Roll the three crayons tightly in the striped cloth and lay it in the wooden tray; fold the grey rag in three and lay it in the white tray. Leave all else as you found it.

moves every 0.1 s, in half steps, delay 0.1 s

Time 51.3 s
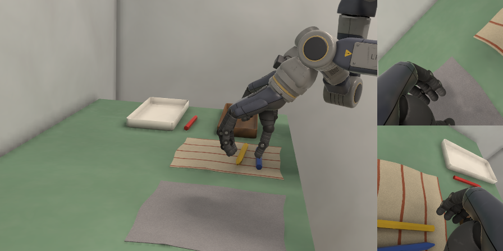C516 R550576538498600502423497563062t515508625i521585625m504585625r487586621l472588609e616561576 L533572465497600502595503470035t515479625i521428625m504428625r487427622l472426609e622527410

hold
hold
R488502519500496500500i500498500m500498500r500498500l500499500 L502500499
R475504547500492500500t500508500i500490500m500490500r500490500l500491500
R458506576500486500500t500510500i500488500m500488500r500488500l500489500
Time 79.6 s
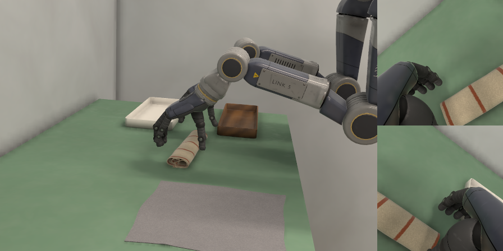C516 R512587565496600492401497516082t515497624i521595625m504594625r487594621l472595607e614561575 L501587514500600509597503474082t515503625i521406626m504406626r488406621l472404607e599559486

R503536501 L501536502500502500500t500501500i500501500m500500499
R503534501t499500499 L501534502t500490501i500506500m500503499
R503532501t500503500 L502532499t500498500i500501500m500501500
R503522501t500509501i500495501m500498500 L502524499t500488500i500505500m500503500
R502510499t500502500i500499500m499500500 Lt500503499i500498499m500499500
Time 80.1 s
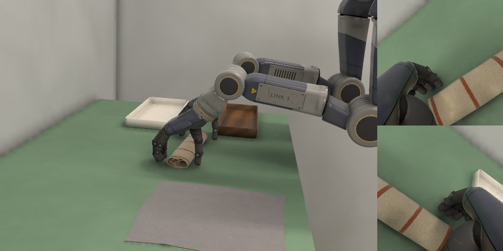C516 R513596566496600492401497516079t515499625i521593625m504593625r487593621l472595607e617561575 L501596515500600509596503473073t515497625i521409626m504408625r488406621l472406607e600559483

Rt500507501i500496501m500498500 Lm500499500
Rt500498499i500503499m500501500 Lt500505499i500496500
Lt500504499
Lt500502500
Ri500501500
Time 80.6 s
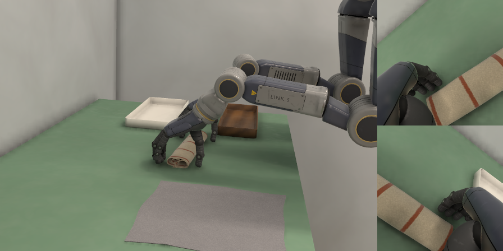C516 R513597565496600492401497516076t515502624i521593625m504592625r487593621l472595607e617561575 L501597515500600509596503473078t515500624i521407625m504407625r488406621l472406607e600559483

R502498499 Lt500499501
Lt500499500
hold
Lt500499500
hold
Rt500505500i500495500m500496500r500495500l501491502 Lt500495500i500504500m500504500r500505500l500510502
R502500499t500506500i500494500m500495500l501490502 L503502501m500505500r500506500l500512502
Rt500506500m500495500r500495500l500491501 Lt500495500i500504500m500505500r500506500
R501502497t500506500i500494500m500495500r500495500l500494500 Lt500494500i500504500m500505500r500506500l501507500
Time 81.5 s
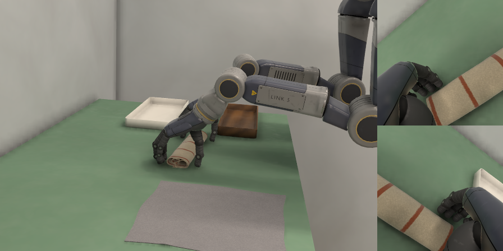C516 R513597565496600492401497516068t515505624i521588625m504589625r487589621l473586609e617561575 L501597515500600509596503473071t515497624i521410625m504411625r488411621l472416609e600559483

Rt500505500i500494500m500495500r500495500l500495500 L501502502i500505500m500505500r500505500l501506500
Rt500505500i500495500m500495500r500495500l500494500 Lt500494500m500505500r500505500l500506500
Rt500505500i500495500m500495500r500495500l500494500 Lt501494500i500505500m500505500r500505500l500506500
R502500499t500505500i500495500m500495500r500495500l500494500 Lt501494500i500505500m500505500r500505500l500506500
R501500497t500505500i500495500m500495500r500495500l500494500 L503502501t501494500i500505500m500505500r500505500l500506500
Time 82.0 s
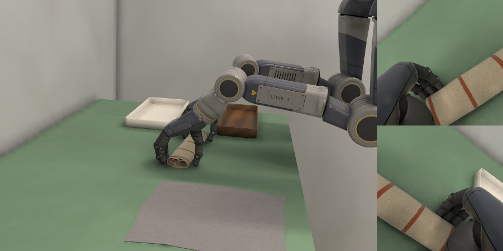C516 R513597565496600492401497516055t515511624i521580625m504581625r487581621l473577609e617561575 L501597515500600509596503473059t515491624i521417625m504417625r488419621l472425609e600559483

Rt500505500i500495500m500495500r500495500l500494500 Lt500494500i500505500m500505500r500505500l500505500
Rt500505500i500495500m500495500r500495500l500495500 Lt500494500i500505500m500505500r500505500l500505500
Ri500495500m500495500r500495500l500495500 L503502501t500495500i500505500m500505500r500505500l500505500
R502498499t500505500i500495500m500495500r500495500l500495500 Lt500495500i500505500m500504500r500505500l500505500
Ri500495500m500495500r500495500l500495500 L501502502t501495500i500505500m500504500r500505500l500505500
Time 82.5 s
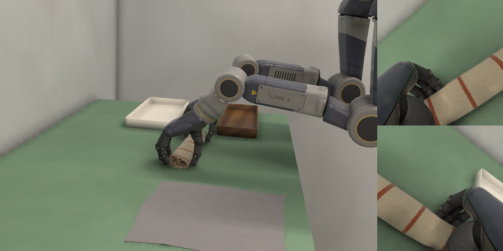C516 R513597565496600492401497516041t515517624i521573625m504574625r488574621l472568609e617561575 L501597515500600509596503473046t514486624i521425626m504425625r488427621l472434609e600559483

R501500497t500505500i500495500m500495500r500495500l500495500 Lt501494500i500506500m500504500r500504500l500505500
Rt500504500i500495500m500495500r500495500l500495500 Li500506500m500504500r500504500l500504500
Rt500505500i500495500m500495500r500495500l500495500 L503502501t500494500i500506500m500504500r500504500l500505500
Rt500505500i500495500m500495500r500495500l500495500 Lt500495500i500506500m500504500r500504500l500505500
R502498499t500505500i500495500m500495500r500495500l500495500 Lt500494500i500506500m500504500r500504500l500505500
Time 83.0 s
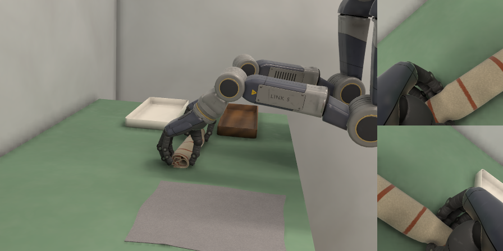C516 R512597564496600492401497516027t515523624i521565625m504566625r488566621l472560609e617561575 L501597516500600509596503473034t514481624i521433626m504431625r488434621l472441609e600559483

R501498497t500505500i500495500m500495500r500495500l500495500 Lt501494500i500506500m500504500r500504500l500505500
Rt500505500i500495500m500495500r500495500l500495500 L501502502t501494500i500506499m500504500r500504500l500505500
Rt500505500i500494500m500495500r500495500l501495500 Lt500493500i500507500m500504501r500504500l501505500
Rt500505500i500494500m500495500r500495500l501495500 Lt500493500i500506500m500504501r500504500l501504500
R502500499t500506500i500494500m500494500r500495500l501496500 Lt500493500i500506500m500505500r500504500
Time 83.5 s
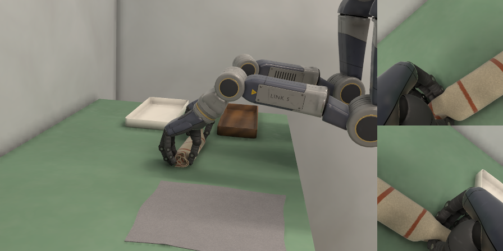C516 R512597564496600492401497516013t515530624i521558626m504559626r488558622l472552609e617561575 L501597516500600509596503473021t515475625i521441626m504437625r488440621l472449609e600559483

Rt500506500i500493500m500494500r500495500l500497500 Lt500493500i500507500m500506500r500505500
Rt500506500i500493499m500494500r500495500 Lt500493500i500507499m500505500r500505500l500501500
Rt500507499i500492498m500494499r500495500 Lt500492499i500508498m500505500r500505500
Rt500508499m500494499r500495500 Lt500491499i500507498m500506500r500505500
Ri499495498m500498498r500496500 L502504499t500490499m500506500r500505500
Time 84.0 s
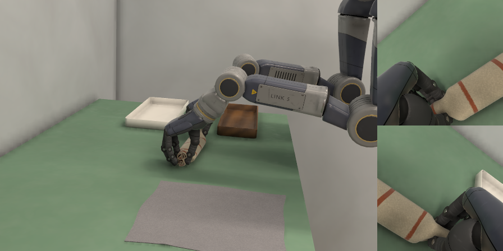C516 R512597564496600492401497516004t516533625i522552626m504552626r487551622l472549609e617561575 L501597516500600509596503473009t515470625i521448626m504443626r488446622l473451609e600559483

Rt500514496i499492497m500496498 Lt500496499m500506500r500505500
Rt501520494i498489496m500495497 Li500503499m500506499
Rt501520493i499488495m500494497 Lt500492498m500502499
R501498502 L503502498t500486497i499505498m500502498
R501488502 L503492498t501480495i499508497m501502498
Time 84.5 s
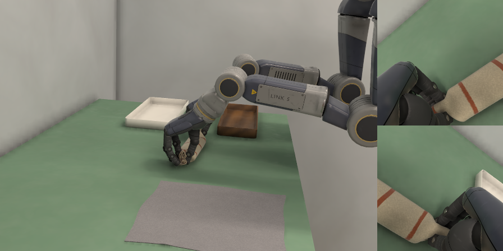C516 R512597564496600492401497516001t516535625i522552626m504552626r487547622l472549609e617561575 L501597516499600509596503473004t516469626i522450626m504449626r488453622l473451609e600559483

R502476499i498488496 L502478499t501478493i498509496m501504497
R501468497 L503468501m501505498
R501464497 L503466501i499510496
R501468497 L503468501
R502472499 L500472500
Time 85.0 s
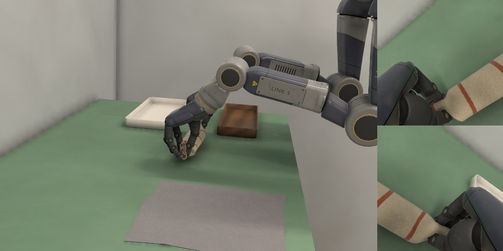C516 R512590564496600492401497516000t517536625i523552626m504551626r487547622l472549609e616561575 L502590516500600509596503473002t516466626i521451625m504448626r488453622l473451609e600559484

R502484499 L501484502
L503494501
R502498499
hold
R502494499 L502494499
R502476499 L502476499
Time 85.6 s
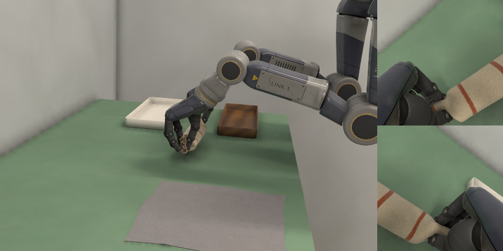C516 R512587563496600492401497516000t517536625i523552626m504551626r487547622l472549609e614561575 L502588516500600509596503473002t516466626i522451625m505448626r488453622l473451609e599559485

R502454499 L501452502
R504434502 L502434503e483492532
R506428510 L506428510e481488538
R516438533 L519438533500500500500e491490531
R528456560 L532456558
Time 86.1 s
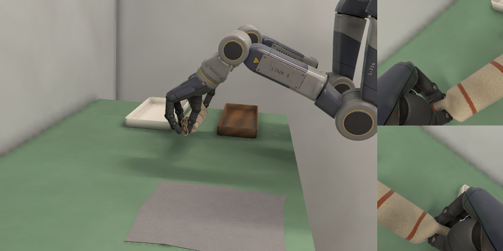C516 R513575564496600492401497516000t517536625i523552626m504551626r487547622l472549609e610560575 L502575517499600509596503473002t516466626i522451625m505448626r488453622l473451609e596557491

R540476581500498500500 L541476580500498500500
R544490593 L547490593
R546498596500498500500 L552498597500498500500
R546500596 L551500596500498500500
R546500596501498497500 L548500595500498500500
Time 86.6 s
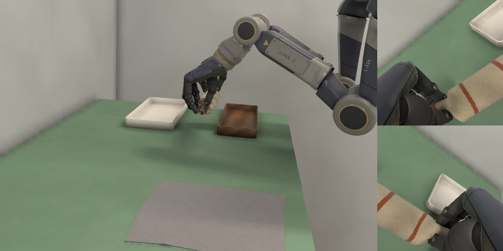C516 R523569586495600492401497515000t517536625i523552626m504551626r487547622l472549609e614561575 L513569539499600509597503475002t516466626i522451625m505448626r488453622l473451609e599556495

R546500596501496497500 L548500595500498500500e513486536
R545498597 L549498597
R545498597500498500500 L551498596500498500500
R546498596 L550498594
R545498594502498499500 L550498594500498500500
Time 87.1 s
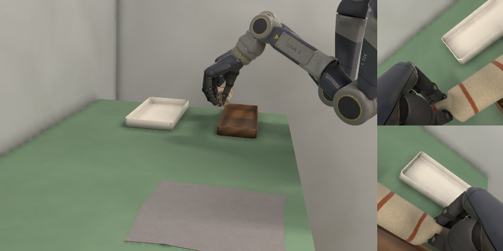C516 R535569613496600491401497513000t517536625i523552626m504551626r487547622l472549609e612560576 L526569566499600509597503477002t516466626i522451625m505448626r488453622l473451609e602553504

R545498594 L550500594
R544502593500498500500 L548504591503498501500
R539518577500498500500 L541516576
R531534556 L532532555
R519548530 L522550531500500500500e506494510
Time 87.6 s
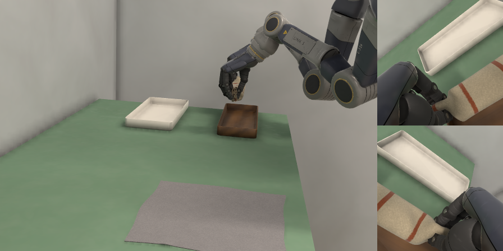C516 R547571638496600491401497511000t517536625i523552626m504551626r487547622l472549609e604559584 L539571591499600509598503479002t516466626i522451625m505448626r488453622l473451609e603546515

R510556512 L512558511
R506560501 L506562501
R505560497 L502560496
R507548496 L505548497
R508536497 L510536496
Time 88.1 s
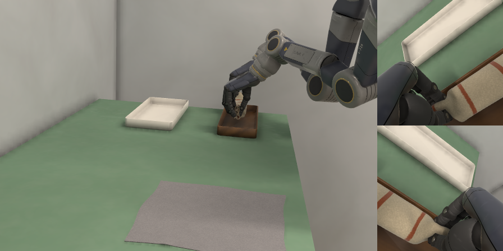C516 R549584643497600491401498511000t517536625i523552626m504551626r487547622l472549609e607560581 L542585595499600509598503479002t516466626i522451625m505448626r488453622l473451609e604546514

R510528496 L510528496
R510524496 L510524496
R506512498 L507514496
hold
hold
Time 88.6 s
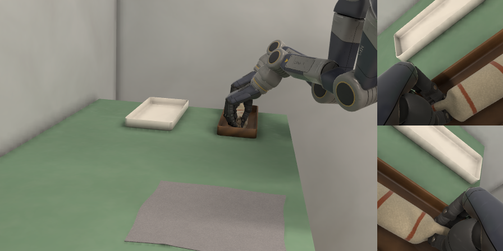C516 R551594642497600492401497511000t517536625i523552626m504551626r487547622l472549609e610560579 L544594595499600509598503479002t516466626i522451625m505448626r488453622l473451609e604548512

hold
hold
hold
L502498496
hold
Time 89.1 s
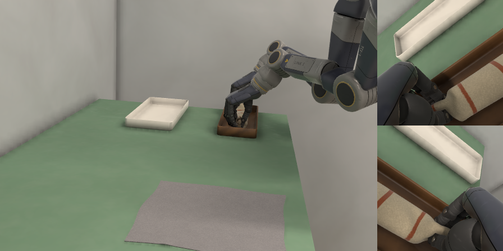C516 R551594642497600492401498511000t517536625i523552626m504551626r487547622l472549609e610560579 L544594595499600509598503479002t516466626i522451625m505448626r488453622l473451609e604548512

hold
L501498497
hold
Rt500514495i498491497m501497499r500502500l499503501 L501498497500498500500t500483494i498506497m500502498r499498501l499497501
Rt499501498i499505500m500509500r500509500l498511502 Lt499496498i499492501m499491500r499491501l497489502
R502496499t498485499i499519500m500517500r499528502l498522501 L502496499t499512499i500480502m499483500r498472502l498477501
R502494499t499480500i499524500m500521500r499528500l500523500 L502494499t500517499i500473500m500480500r499470501l500476500
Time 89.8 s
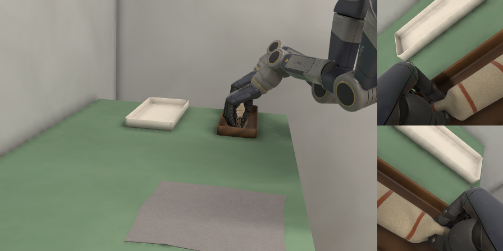C516 R551594642497600492401498511004t516536624i522554627m504556626r487553622l471555611e610560579 L544594595499600509598503479005t515466625i521448626m504444625r487447622l471444611e604548512

R501482497t499480500i499522498m500515500r500519499l502519498 L502482499t500518500i500477498m500484500r501480499
R502462496t500490500i499512498m500511500r501508498 L502462499t500510500i500487498m500490500r502493498l501491499
R502444496501498502500t500497500i500504499l501506499 L502442496t500503500i500496499m500495500l502495499
R501434494 L500432493
R496438479 L497436476
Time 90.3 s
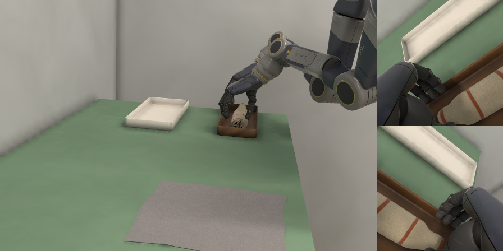C516 R551585642496600492401497510047t515516624i521578625m504577626r487578621l472579609e608560580 L544585594499600509598503479046t515484625i521422625m504423625r488422622l472422610e604547513

R489450453i500499500 L490450447500502500500e509512480
R482468419 L482472415e510528456
R476488390502500499500 L472492385498502501500
R472500373 L470502370
R472504369502498499500 L470504365497502499500
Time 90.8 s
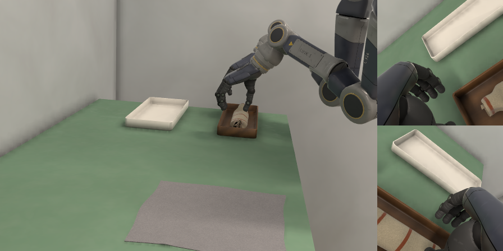C516 R546576623497600493401497510046t515516625i521577625m504578626r488578621l472580609e614561575 L538576574499600509597503478046t515484624i521423625m504423625r488422622l473421609e606553504

R471506372 L470506365497502499500
R471506372501498502500 L469506368
R471504372 L469504368497502499500
R470504370501500502500 L469504368496502500500
R470506370503500501500 L469506368
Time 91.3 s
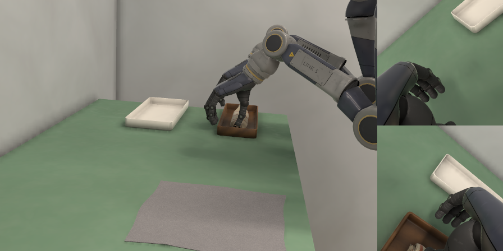C516 R538578588497600495400497509046t515516625i521577625m504578626r488578621l472580609e632559569 L530577537499600507597503476046t515484624i521423625m504423625r488422622l473421609e606560479

R472506369 L469506368498502501500
R471504372500498500500 L471504367
R471504372500498500500 L471504367498502501500e521494454
R471504372 L469506368497502499500e518494472
R471504372501500502500 L470506370497502499500e512498497
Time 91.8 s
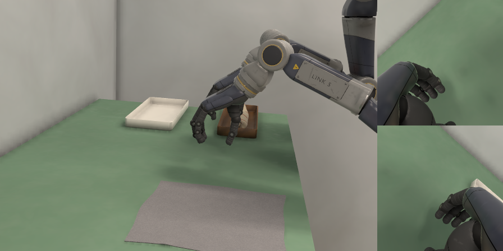C516 R529579552497600497400498508046t515516625i521577625m504578626r488578621l472580609e627560575 L521579501498600505596503474046t515484624i521423625m504423625r488422622l473421609e611560461

R471506372503498501500 L470504370
R471506372 L469504368497502502500
R473504378500500500500 L472504376
R476502390500500500500 L476506387
R477502396 L477504396497502499500
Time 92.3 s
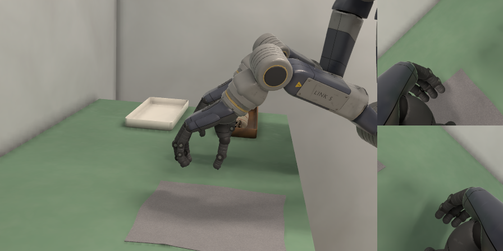C516 R521581518497600499400497507046t515516625i521577625m504578626r488578621l472580609e601559573 L512581466498600504596503473046t515484624i521423625m504423625r488422622l473421609e606561475

R477504396500498500500 L476502395e372470548
R476504390 L475502388496504500500e374466506
R476502390501498502500 L474504384e386466473
R477502392 L474502384e401466451
R481502410 L480500404497500502500e428470449
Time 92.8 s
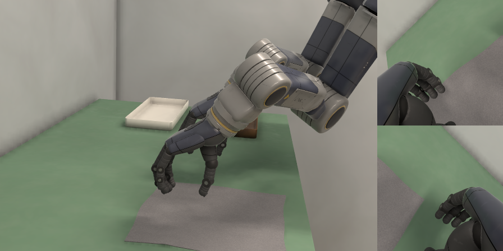C516 R514582488497600501400497506046t515516625i521577625m504578626r488578621l472580609e581549557 L504582436498600503596503471046t515484624i521423625m504423625r488422622l473421609e574553485

R489500438500500500500 L489500434e454478461
R495498470 L496498467
R500498493 L501496490
hold
hold
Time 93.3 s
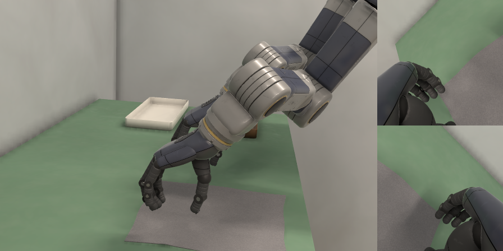C516 R511583476497600501400497506046t515516625i521577625m504578626r488578621l472580609e575540545 L501582423497600501595503470046t515484624i521423625m504423625r488422622l473421609e562548476

hold
hold
L502500503
R500500504 L502500506
hold
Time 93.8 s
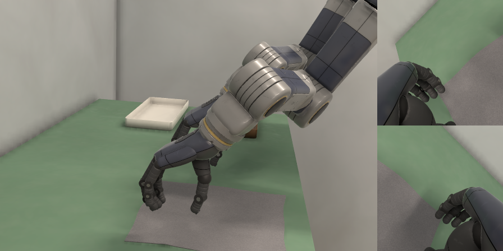C516 R511583476497600501400497506046t515516625i521577625m504578626r488578621l472580609e575541545 L501583423497600501596503471046t515484624i521423625m504423625r488422622l473421609e562548476

hold
hold
R503520501 L504520502
R503542501 L504542502
R504550502 L504550502
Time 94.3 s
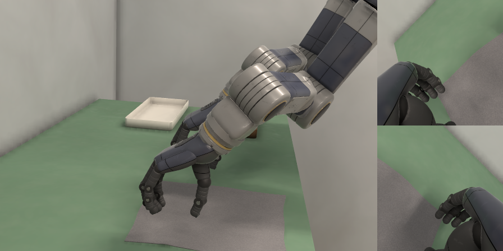C516 R511586477497600501400497506046t515516625i521577625m504578626r488578621l472580609e576541545 L501586423497600501596503471046t515484624i521423625m504423625r488422622l473421609e563548477

R504546502 L504546502
R504542502 L504540502
R502534503 L504532502
R501518502 L501518502
hold
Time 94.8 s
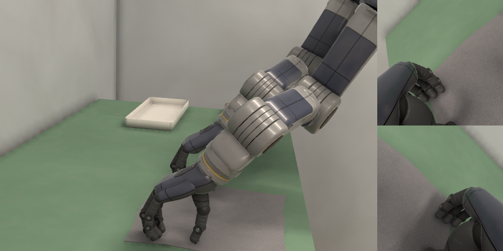C516 R511597477497600501400497506047t515516624i521577625m504578626r488578621l472580609e577542545 L502597423497600501596503471046t515484624i521423625m504423625r488422622l473421609e567551476

hold
hold
Rt500505500i500495500m500494500r500495500l500495500 Lt500494500i500504500m500505500r500505500l500504500
hold
Ri500495500m500494500l500495500 Li500504500m500505500r500505500
R502504503t501505500i500495500m500494500r500496500l500495500 Lt500495500i500504500m500505500r500506500l500504500
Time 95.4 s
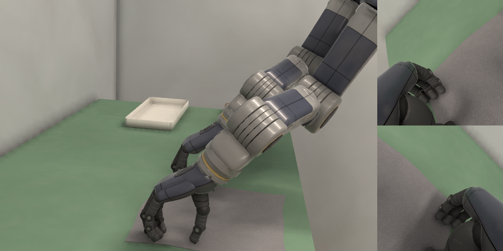C516 R511597477497600500400497506041t514518624i521573625m504573626r488575621l472576609e577542544 L502597423497600501596503471041t515482624i521426625m504426625r488426622l473424609e567551476

Rt501505500i500495500m500494500r500496500l500495500 Lt500495500i500504500m500505500r500506500l500504500
Ri500495500m500494500r500496500l501495500 Lm500505500r500506500l500504500
Rt500505500i500495500m500494500r500496500l501495500 Lt500495500i500504501m500505500r500506500l500504500
Rt500505500i500495500m500494500r500496500l500495500 Lt501495500m500505500r500506500l500505500
Rt500505500i500495500m500494500r500496500l500495500 Lt501494500i500505500m500506500r500506500l500505500
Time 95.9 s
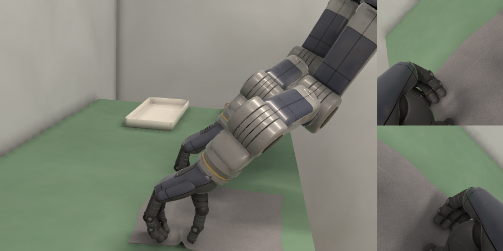C516 R511597477497600500400497506028t515522625i521566625m504565626r488569621l473569609e577542545 L502597423497600501596503471031t514478625i521431625m504434626r488434622l473429609e567551476

Rt500506500i500495500m500494499r500496500l500495500 Lt501494500i500507500m500506500r500506500l500505500
Rt500506500i500495500m500494499r500496500l500495500 Lt501494500i500507500m500506500r500506500l500505500
Rt500506500i500495500m500494500r500496500l500495500 Lt501493500i500506500m500506500r500506500l500505500
Rt500506500i500495500m500495500r500496500l500495500 Lt500493500i500507500m500506500r500506500l500506500
Rt500506500i500495500m500495500r500496500l500495500 Lt500493500i500507500m500506500r500506500l500506500
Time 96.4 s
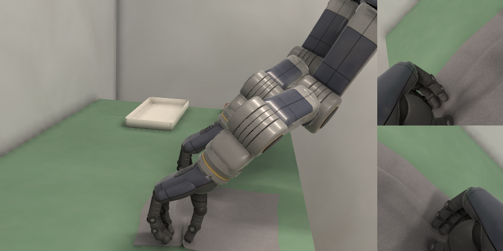C516 R511597477497600500400497506014t515529625i521559625m504556625r488563621l472562609e577542545 L502597423497600501596503471018t515474625i521439626m504442626r488443622l473436609e567551476

Rt501506500i500494500m500494500r500496500l500495500 Lt500492499i500507499m500506499r500506499l500506500
Rt501506500i500494500m500495500r500496500l500494500 Lt501492499i500507499m500506499r500506499l500506500
Rt500507500i500494499m500496500r500496500l500494500 Lt501492499i500506499m500506499l500506500
Rt500507499i500494498r500496500l501494500 Lt501493500i500505499m500504500l500506500
Rt500506499i500497499r500495500 Lt500495500
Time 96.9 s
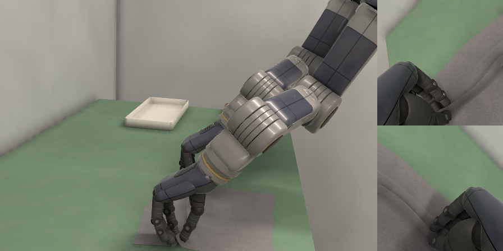C516 R511597477497600500400497506000t515536625i521552626m504549626r488557621l472553609e577542545 L502597423497600501596503471001t514466625i521448626m504450625r488452621l472446610e567551476

Rt501509497i499496498m501496498r500492500 Lt501492498i499504499
Rt501513496i499493498m501495498 Lt501487496i499507498m501505498
Rt501514495 Lt501485495i499508497
hold
hold
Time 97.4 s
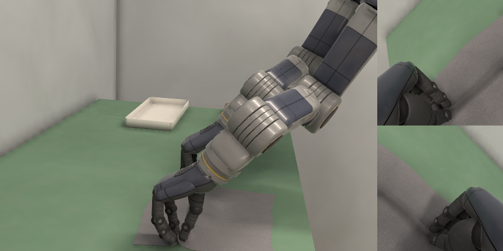C516 R511597477497600500400497506000t515538625i522550626m504548626r488548621l473549609e577542545 L501597423497600501596503471000t515465625i522450625m504452626r488453621l472451610e567551476

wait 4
R502498503 L503498501
R502484503 L503484501
R502470503 L503468501
R504460502 L502458503
R504460502 L502460503e485490502
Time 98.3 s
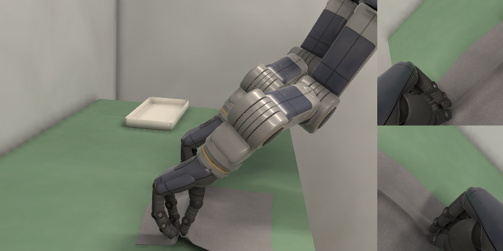C516 R511593477497600501400497506000t515538625i522550626m504548626r488547621l473549609e577542545 L501593423497600501596503471000t515464625i522450626m504452626r488453621l472451610e566551476

R503464501 L504466502e484488501
R501476502 L503476501
hold
L501496502
hold
